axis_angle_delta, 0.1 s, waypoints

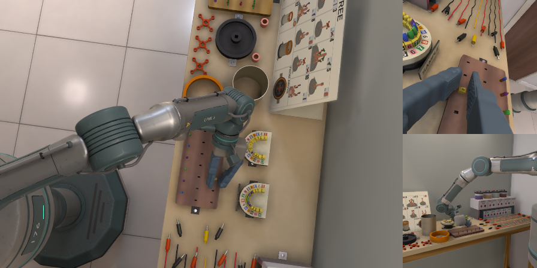R 603 170 39, -10 -78 -62, -99 1 15, 15. Base. Camera 559 135 1301, 0 13 -99, 99 13 1

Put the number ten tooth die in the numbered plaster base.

position: 0.0 0.0 -0.5; rotation: 0.99 -0.12 0.04 0.4
base: 0.0 -0.1 0.0
